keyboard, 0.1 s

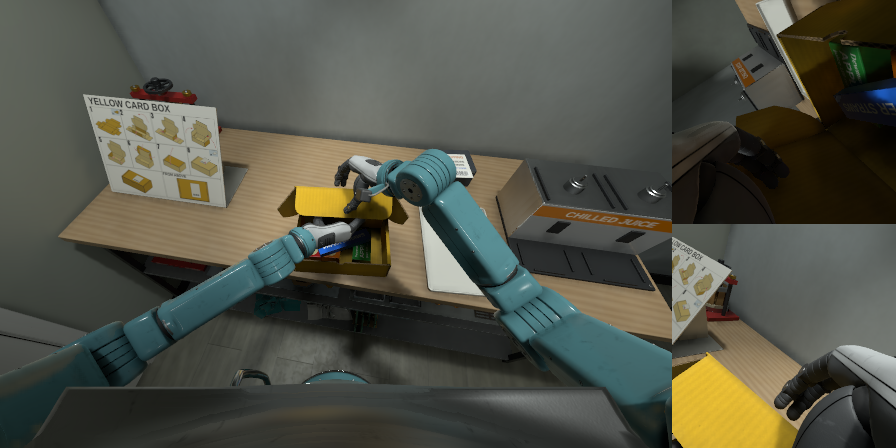R 19 425 389, -41 91 6, -24 -17 96, 58, tips 17 7 125, 21 80 126, 4 80 125. L 7 483 389, 12 22 97, -99 -1 13, 72, tips 15 -3 125, 21 -90 125, 4 -90 126. Base. Head 0 54. Camera 1407, 0 81 58, 100 0 0

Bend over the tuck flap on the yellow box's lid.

R> d1 f2 w1 x16 thumb 0 5 0 index 0 -5 0 middle 0 -5 0 L> a12 f1 s16 k2 x12 thumb 0 -4 -1 index 0 1 0 middle 0 1 -1
